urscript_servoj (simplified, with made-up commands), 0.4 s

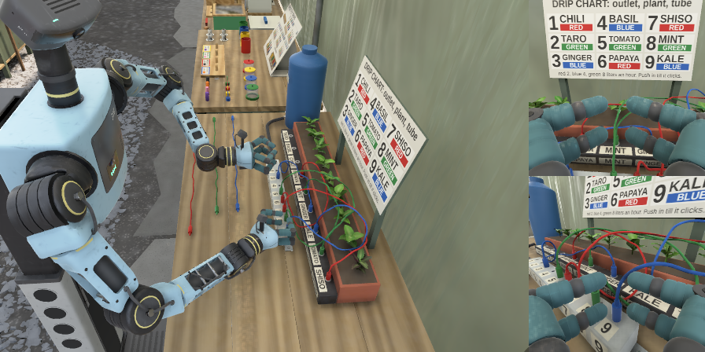R joints 20 14 -57 72 48 17 66, 550 62 93, 77 64 -1, 64 -77 3, 19, tips 19 -17 109, 19 18 109, -19 18 109, -19 -18 109. L joints 41 60 -86 119 130 70 22, 534 227 213, 100 5 0, 5 -100 0, 16, tips 19 16 109, 19 -16 109, -19 -17 109, -19 17 109. Torso joints 788. Base. Camera 375 -743 926, 9 77 -63, 100 -9 3
right: servoj([0.3411, 0.2435, -0.9871, 1.2637, 0.8439, 0.3016, 1.1515])
right: rq_move(213)
right: set_thumb([0.019, -0.017, 0.109])
right: set_index([0.019, 0.018, 0.109])
right: set_middle([-0.019, 0.018, 0.109])
right: set_ring([-0.019, -0.018, 0.109])
left: servoj([0.7213, 1.0538, -1.5022, 2.0759, 2.2761, 1.2156, 0.3839])
left: rq_move(218)
left: set_thumb([0.019, 0.016, 0.109])
left: set_index([0.019, -0.016, 0.109])
left: set_middle([-0.019, -0.017, 0.109])
left: set_ring([-0.019, 0.017, 0.109])
set_torso([0.788])
set_base([0.000, 0.000, 0.0000])

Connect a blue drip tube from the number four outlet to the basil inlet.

right: servoj([0.2938, 0.4135, -0.9481, 1.5885, 0.8445, 0.0844, 1.0656])
right: rq_move(217)
right: set_thumb([0.019, -0.016, 0.109])
right: set_index([0.019, 0.017, 0.109])
right: set_middle([-0.019, 0.017, 0.109])
right: set_ring([-0.019, -0.017, 0.109])
left: servoj([0.7169, 1.2254, -1.5246, 2.2474, 2.3299, 1.1153, 0.3106])
left: set_index([0.019, -0.016, 0.108])
left: set_ring([-0.019, 0.016, 0.109])
set_base([0.000, 0.000, 0.0001])
